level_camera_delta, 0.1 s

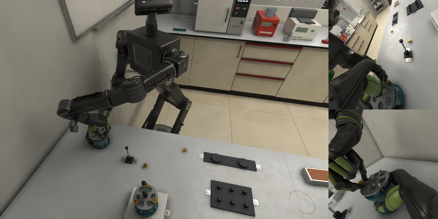R -334 786 601, 44 37 -82, -84 -14 -52, 72, tips 15 9 124, 21 102 126, 4 89 126, -12 92 122, -27 93 108. L -302 723 581, -1 100 0, -93 -1 -36, 10, tips 15 -34 124, 23 -60 125, 7 -59 125, -10 -43 56, -22 -42 51. Base. Camera 824, 1 69 73, 100 -1 0

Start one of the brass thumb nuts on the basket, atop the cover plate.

R499501500500500501486t497527497i501489503m499492499r500497500l500500500 L501499500500497500490t499493498i500503499m500503499r500500500l501500500 B500500500
